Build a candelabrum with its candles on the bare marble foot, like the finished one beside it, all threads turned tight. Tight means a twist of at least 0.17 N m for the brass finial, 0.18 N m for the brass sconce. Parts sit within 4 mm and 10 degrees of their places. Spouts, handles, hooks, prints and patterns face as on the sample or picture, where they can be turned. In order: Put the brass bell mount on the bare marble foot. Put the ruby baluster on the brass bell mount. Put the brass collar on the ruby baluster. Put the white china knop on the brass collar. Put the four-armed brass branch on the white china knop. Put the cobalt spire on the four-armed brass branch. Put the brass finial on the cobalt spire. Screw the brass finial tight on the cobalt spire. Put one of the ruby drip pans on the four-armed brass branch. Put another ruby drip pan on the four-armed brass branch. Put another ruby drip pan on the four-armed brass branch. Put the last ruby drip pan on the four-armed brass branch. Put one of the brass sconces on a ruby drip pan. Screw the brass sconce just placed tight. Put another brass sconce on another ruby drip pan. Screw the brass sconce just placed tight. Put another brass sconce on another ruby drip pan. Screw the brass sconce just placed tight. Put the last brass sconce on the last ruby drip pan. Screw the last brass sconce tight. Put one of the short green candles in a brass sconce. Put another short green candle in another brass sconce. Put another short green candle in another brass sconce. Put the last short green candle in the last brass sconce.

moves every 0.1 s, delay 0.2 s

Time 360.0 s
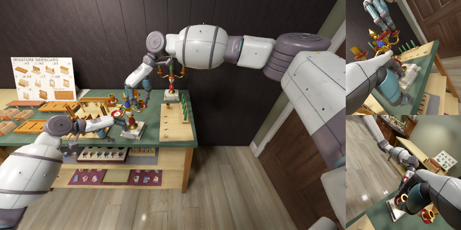C539 R464585375501600500409501459015t521540653i533576654m509575655e588529349 L429630367526593526431536437061t522483653i530401655m506401654e382623233 E476540

R498501501500537501500t502517495m500493497e517473489
R498501501500535501500t502519494i499493497m500492496
R498501501500533500500i499493498
R498501501500533500500t502518495m500493497 Lm500506502
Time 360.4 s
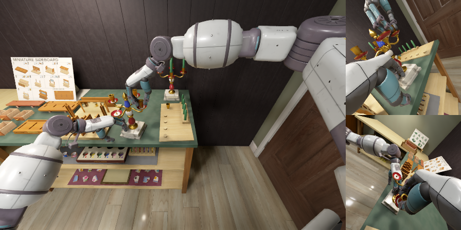C539 R464585375500600499401501510014t521541653i534576654m509574654e597519345 L429629367526593526431536437061t522483653i530401655m506401654e382623233 E476540

R498501502500533500500t502518494
R498501502501534500500e492486499
R498501502501536499500
R497501502500539499500t502516495
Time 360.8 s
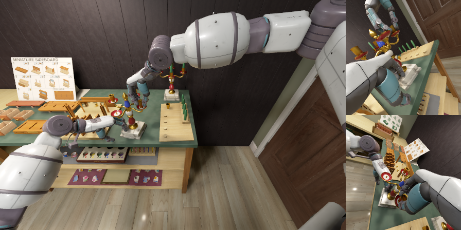C539 R464585375500600499416501554013t521541653i534576654m509575654e598510343 L429629367526593526431536437061t522483653i530401655m506401655e382623233 E476540

R497501502500542499500e470487506
R497501502500546499500e461482506
R497501503501550499500
R497502503500552498500e444485507
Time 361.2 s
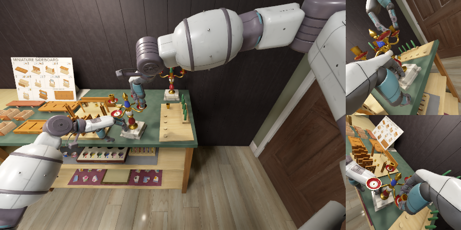C539 R464585375500600499449501586014t521541653i534576654m509575654e591506344 L428629367525593526431536437061t522483653i530401655m506401655e382623233 E476540

R498502503500552498500
R498501503500552498500e440491504
R498502502500548498500
R498501502499540497500 Lm501507501
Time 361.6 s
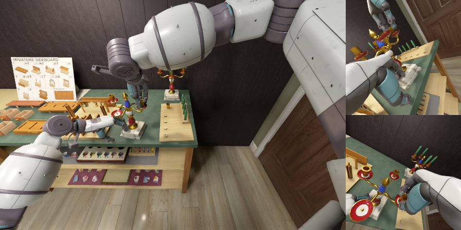C539 R464584375498600500525501597014t521541653i534576654m509575654e572500346 L429629367526593526431536437061t522483653i530401655m506401655e383623233 E476540

R498501502499528498500t503515496i498494498e470501501
R499501502499514498500
hold
hold
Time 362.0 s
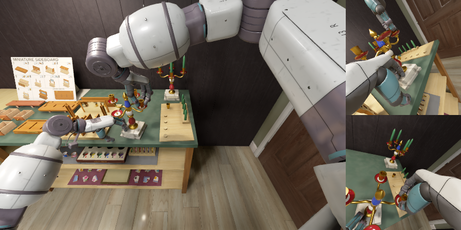C539 R464584375499600500568500573014t521541653i533576654m509575654e556500347 L429629367526593526431536437061t522483653i530401655m506401655e383623233 E476540

Rt502512496i499495498m500494497
R499502502500498500500t501505499i500498499m500498499
R499502502500489500500t500499500i500501500m500501500 Lm500506500
R500501502500478500500
